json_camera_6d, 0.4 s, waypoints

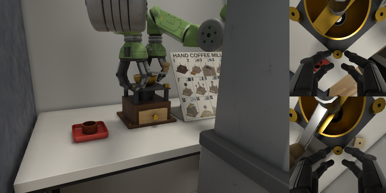R 45 -82 856, 0 97 25, -89 -11 43, 33, tips 19 -24 146, 18 25 146, -18 18 145, -18 -18 145. L -38 -35 670, 0 97 25, 91 10 -40, 31, tips 19 23 146, 18 -24 147, -18 -17 145, -18 17 144. Base. Camera 287, 0 -97 -25
{"right": {"position": [0.045, -0.082, 0.856], "rotation": [-0.449, 0.223, -0.865, -0.894, -0.113, 0.435], "gripper": 0.033, "thumb": [0.019, -0.024, 0.146], "index": [0.018, 0.025, 0.146], "middle": [-0.018, 0.018, 0.145], "ring": [-0.018, -0.018, 0.145]}, "left": {"position": [-0.038, -0.035, 0.670], "rotation": [0.411, -0.227, 0.883, 0.911, 0.100, -0.399], "gripper": 0.031, "thumb": [0.019, 0.023, 0.146], "index": [0.018, -0.024, 0.147], "middle": [-0.018, -0.017, 0.145], "ring": [-0.018, 0.017, 0.144]}, "base": [0.000, 0.000, 0.000]}

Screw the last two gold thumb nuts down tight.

{"right": {"position": [0.040, -0.083, 0.858], "rotation": [-0.222, 0.243, -0.944, -0.975, -0.056, 0.215], "gripper": 0.031, "thumb": [0.018, -0.024, 0.147], "index": [0.018, 0.024, 0.147], "middle": [-0.018, 0.023, 0.146], "ring": [-0.018, -0.023, 0.146]}, "left": {"position": [-0.038, -0.035, 0.670], "rotation": [0.411, -0.227, 0.883, 0.912, 0.100, -0.399], "gripper": 0.031, "thumb": [0.018, 0.023, 0.146], "index": [0.018, -0.024, 0.147], "middle": [-0.018, -0.023, 0.146], "ring": [-0.018, 0.023, 0.146]}, "base": [0.000, 0.000, 0.000]}
